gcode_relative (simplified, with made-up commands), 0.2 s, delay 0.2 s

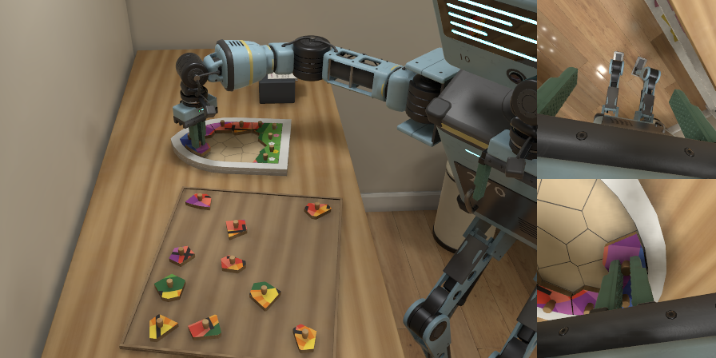R 412 -716 46, 1 0 -100, 100 8 1, 11. L 350 107 289, 0 0 -100, 0 -100 0, 110. Base. Camera 1142 413 915, -52 -61 -60, -75 66 -1

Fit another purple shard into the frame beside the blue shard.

T1 G91 G1 X1.0 Y-1.2 Z-2.7 A0.0 B0.0 C0.0 S6.8
